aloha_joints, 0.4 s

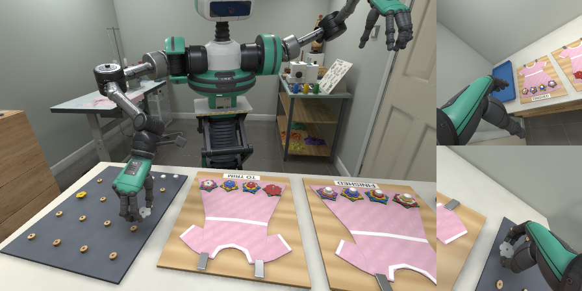R joints 89 51 -96 85 -133 62 -103, 633 -304 864, 4 0 -100, 89 -45 3, 33, tips 15 22 124, 24 69 126, 6 70 125, -10 41 57, -22 41 52. L joints 17 110 19 103 106 -77 19, 446 396 1221, 0 0 -100, -100 0 0, 96, tips 15 12 123, 21 -106 124, 4 -106 125, -13 -107 122, -28 -104 102. Torso joints 247. Base. Camera 1083 -152 1264, -89 10 -45, 13 99 -3
[0.297, 1.920, 0.339, 1.803, 1.844, -1.351, 0.340, 1.00, 0.015, 0.012, 0.123, 0.021, -0.106, 0.124, 0.004, -0.106, 0.125, -0.013, -0.107, 0.122, -0.028, -0.104, 0.102, 1.550, 0.889, -1.684, 1.491, -2.319, 1.078, -1.806, 0.34, 0.015, 0.022, 0.124, 0.024, 0.069, 0.126, 0.006, 0.070, 0.125, -0.010, 0.041, 0.057, -0.022, 0.041, 0.052, 0.247, 0.000, 0.000, 0.000]

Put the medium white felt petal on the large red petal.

[0.298, 1.919, 0.338, 1.804, 1.843, -1.351, 0.340, 1.00, 0.015, 0.012, 0.123, 0.021, -0.106, 0.124, 0.004, -0.106, 0.125, -0.013, -0.107, 0.122, -0.028, -0.104, 0.102, 1.543, 0.753, -1.678, 1.607, -2.382, 1.258, -1.615, 0.19, 0.016, 0.033, 0.122, 0.023, 0.063, 0.125, 0.006, 0.065, 0.124, -0.010, 0.043, 0.056, -0.021, 0.041, 0.051, 0.247, 0.000, 0.000, 0.000]
